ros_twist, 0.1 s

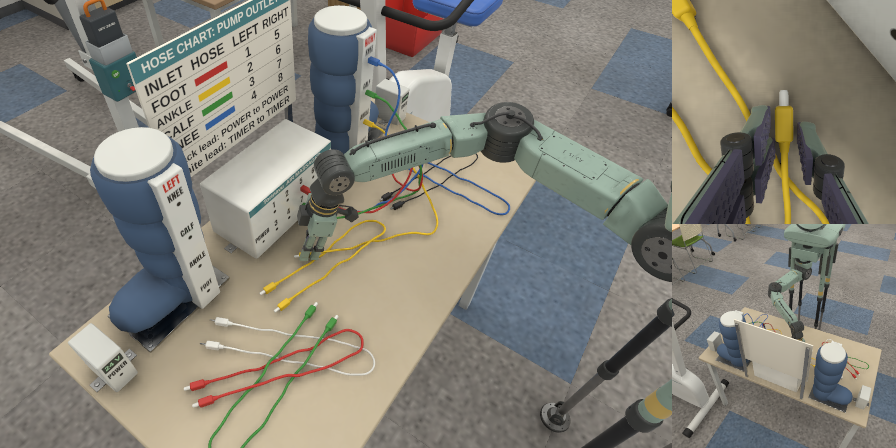R 854 232 26, 16 17 -97, 73 -69 0, 20. Base. Camera 411 758 913, 37 -54 -76, -81 -59 2

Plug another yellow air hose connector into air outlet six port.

twist: {linear: {x: 0.001, y: -0.012, z: 0.000}, angular: {x: 0.00, y: 0.00, z: 0.00}}
gripper: {position: 0.020}
cmd_vel: {linear: {x: 0.000, y: 0.000}, angular: {z: 0.00}}
